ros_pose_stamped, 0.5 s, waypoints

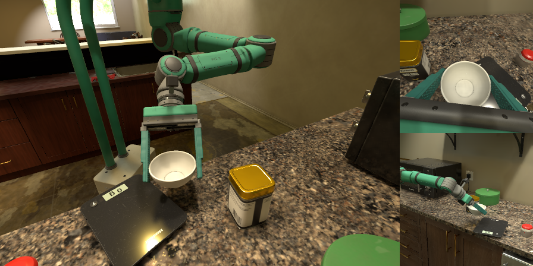R 334 -632 96, 27 -70 -66, -93 -35 0, 109. Camera 501 -946 408, -26 82 -50, 96 29 -3
pose: {position: {x: 0.3336, y: -0.6322, z: 0.0962}, orientation: {x: 0.750, y: -0.518, z: 0.340, w: 0.232}}
gripper: {position: 0.1089}

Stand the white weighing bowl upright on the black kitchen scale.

pose: {position: {x: 0.2755, y: -0.7117, z: 0.0786}, orientation: {x: 0.730, y: -0.544, z: 0.330, w: 0.249}}
gripper: {position: 0.0989}
